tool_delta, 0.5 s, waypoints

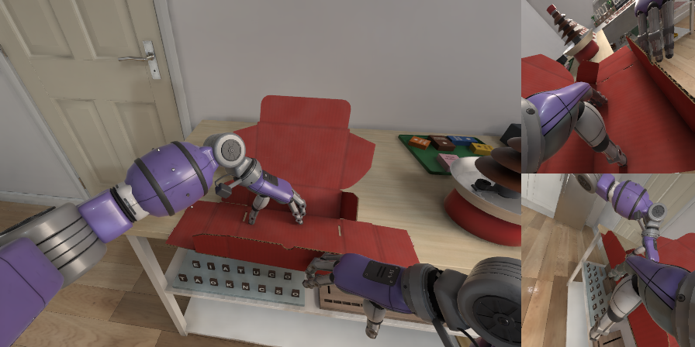R 132 409 179, -11 99 10, -76 -15 64, 96, tips 15 -12 123, 21 106 124, 4 107 125, -16 110 121. L 38 422 381, 3 100 1, -100 3 -3, 96, tips 15 12 123, 21 -106 124, 4 -108 125, -13 -107 121. Base. Camera 1197, 0 59 80, 100 0 0

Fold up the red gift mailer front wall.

R461408489511495508500t500500500i500500500m500500500r503497501 L503502511499501501494t501496501i500500500m503507502r500500500 B500500500
